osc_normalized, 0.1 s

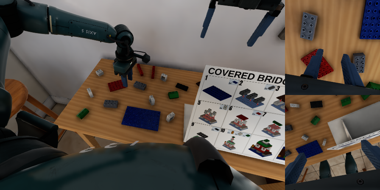R 507 -56 346, 0 1 -100, 0 -100 -1, 110. L 476 253 95, -1 0 -100, -100 3 1, 38. Base. Head 22 50. Camera 100 29 513, 59 24 -77, 37 -93 0

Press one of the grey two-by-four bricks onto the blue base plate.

[0.000, 0.000, 0.000, 0.000, 0.000, 0.000, -1.00, 0.000, 0.000, 0.000, 0.000, 0.000, 0.000, 0.32, 0.083, 0.045, -0.047, 0.000, 0.000]
